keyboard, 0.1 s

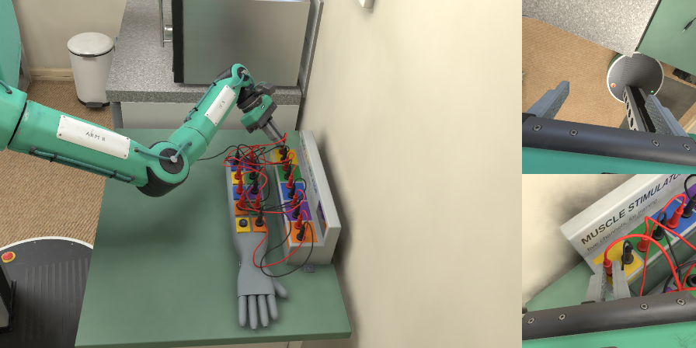R 131 817 1049, 67 68 -29, -41 1 -91, 10. L -419 520 1311, 0 100 0, 30 0 -96, 110. Camera 931, 6 67 74, 100 -10 0

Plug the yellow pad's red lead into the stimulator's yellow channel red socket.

R> x10
